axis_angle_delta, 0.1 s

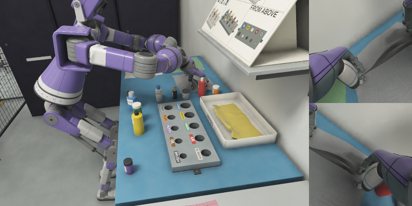R 627 -101 16, -1 0 -100, 100 2 -1, 32, tips 15 31 125, 21 70 126, 4 86 126, -13 66 122. L 624 81 15, 0 0 -100, -100 -2 0, 13, tips 16 -37 122, 21 -61 125, 4 -68 124, -13 -61 122. Base. Camera 326 -1164 597, 5 85 -52, 99 -11 -8

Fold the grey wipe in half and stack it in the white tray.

right position: -0.2 -0.1 -0.5; rotation: -0.12 0.99 0.05 0.8; gripper: 2.9; thumb: 0.0 0.4 0.0; index: 0.0 -0.1 -0.1; middle: 0.0 0.0 0.0; ring: 0.0 -0.5 0.0
left position: -0.3 -0.1 -0.5; rotation: 0.19 0.97 -0.17 0.8; gripper: 0.7; thumb: 0.0 -0.1 0.0; index: -0.1 0.8 -0.2; middle: 0.0 0.0 0.0; ring: 0.0 0.1 0.0
